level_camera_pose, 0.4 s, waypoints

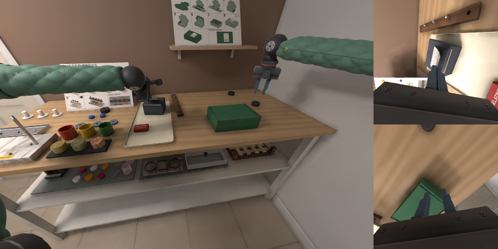R 393 235 655, 0 100 0, 90 0 -44, 28. L -203 257 646, 0 64 77, 0 77 -64, 0. Base. Camera 1238, 0 57 82, 100 0 0
R598559414500600500590500456028 L449564412500564577500577436000 B500500500

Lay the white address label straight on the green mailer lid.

L449555412500564577500577436004
